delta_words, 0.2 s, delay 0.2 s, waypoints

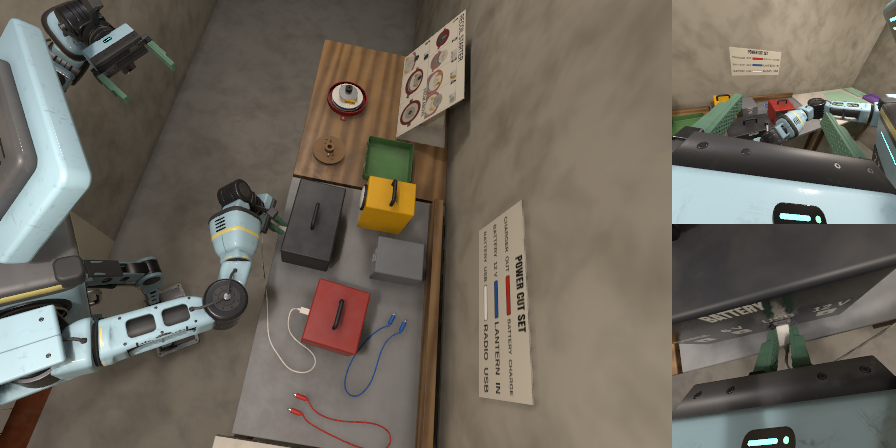R -56 1061 414, 58 80 -12, -22 1 -98, 17. L -331 621 564, 75 8 -65, -66 6 -75, 110. Base. Camera 1912, 10 92 38, 99 -11 0

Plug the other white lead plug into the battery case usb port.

R right 13 near 2 tipaway 0 close 17 L right 2 away 1 tipaway 0 B500500500
